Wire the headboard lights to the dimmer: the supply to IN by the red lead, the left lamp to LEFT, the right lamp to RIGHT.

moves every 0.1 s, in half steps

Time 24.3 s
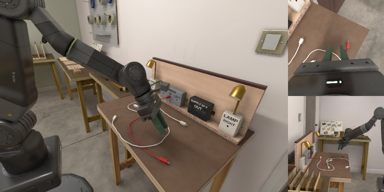C526 R522584347551584480463501407025e416483360

R495534432500524500500
R496538446500520500500
R495538456500516500500
R496536467500510500500
R498530478497506499500
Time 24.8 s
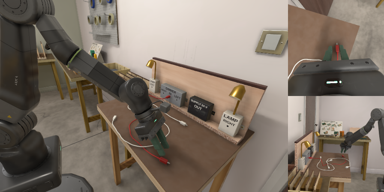C526 R521594334547584473449501414025e424486356

R498516489
hold
R498496501502500499500
hold
R498498501500500500500
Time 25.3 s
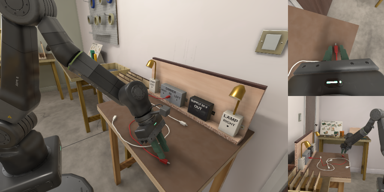C526 R521595333547584472448501414025e425486356

R498500501
R498506501
R498514501
R498526501
R498534501
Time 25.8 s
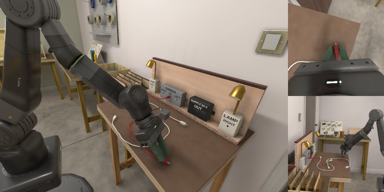C526 R521600333547584472448500414025e428487356

R497530502
R498520501
hold
R497502499
hold
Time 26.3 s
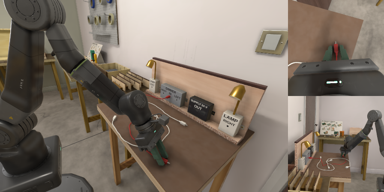C526 R521604333547584472448500414025e431489356

R497498499500500500475
hold
R498498501
hold
hold
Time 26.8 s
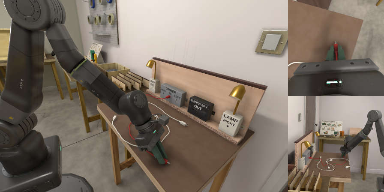C526 R521604333547584472448500414012e431489356

hold
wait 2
R498492501
R498482501500498500500
R498472501500494500500
R499464503500490500500
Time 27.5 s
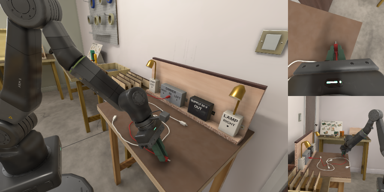C526 R521600334548584473451500413012e429488356

R505454508500486500500
R512448519500484500500
R519442530500476500500
R524442541500468500500
R533446552500464500500
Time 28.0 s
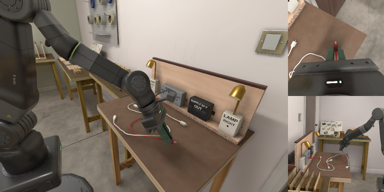C526 R527585341553584485472500404012e421484357

R542454561500462500500
R549464573500462500500
R555472581500462500500
R558482586500462500500
R559492588500462500500
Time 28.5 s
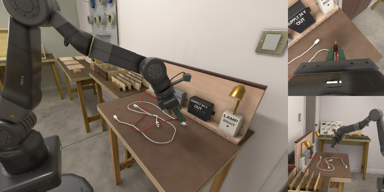C526 R542578362554584504507500400012e426487361

R559502588499462498500
R558510586501462497500
R555520581502462499500
R550528575502462499500
R543536563502462499500
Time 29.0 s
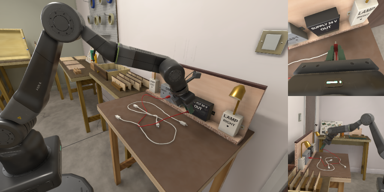C526 R558584385549584523542500409012e441497367

R532540551500464500500
R524538537500472500500
R516530525502482499500
R506516513
R500504504500498500500
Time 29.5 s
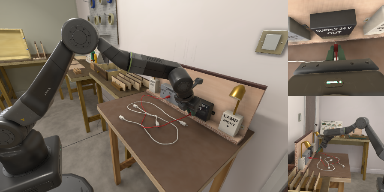C526 R563592392544584532558501419012e451505369

hold
hold
hold
hold
hold
